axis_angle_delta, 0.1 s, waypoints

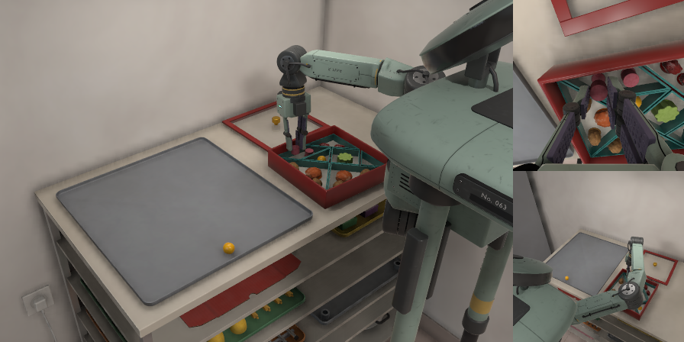R 746 -127 70, -13 3 -99, -22 -97 0, 23. Base. Camera -276 750 868, 67 -49 -55, -59 -81 -1

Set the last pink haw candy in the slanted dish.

position: 0.0 0.0 -0.3; rotation: -0.43 -0.47 0.77 0.4; gripper: 2.0
base: 0.0 0.0 0.0
